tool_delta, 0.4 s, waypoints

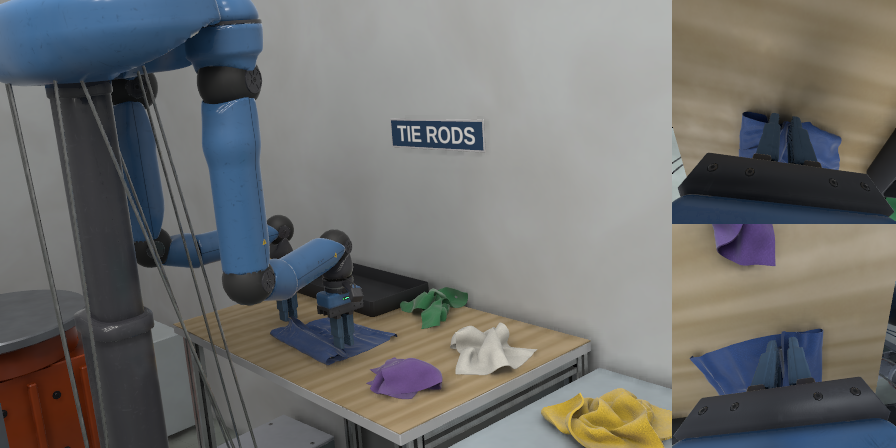R -43 643 1678, 0 100 0, -80 0 -60, 16. L -182 643 1896, 0 100 0, 80 0 60, 16. Base. Camera 1544, -2 22 98, 100 9 0

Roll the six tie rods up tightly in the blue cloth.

R502499493500500500503 L502500492500500500503
